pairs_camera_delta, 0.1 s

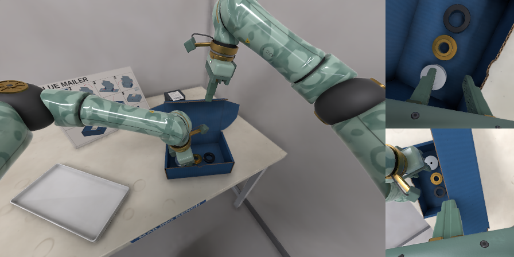R 53 -102 420, -17 69 70, -8 -72 69, 0. L -19 116 503, 14 57 81, 27 76 -59, 44. Base. Head 0 42. Camera 495, 0 -74 -67

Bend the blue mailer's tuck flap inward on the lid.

R: position x=+2 y=+31 z=+6 rotation rx=-0.4 ry=-0.2 rz=-0.1 grip=+1 | L: position x=+0 y=+0 z=+0 rotation rx=+0.1 ry=-0.1 rz=+0.0 grip=-1 | base forward=+0 left=+0 turn_left=+0.0
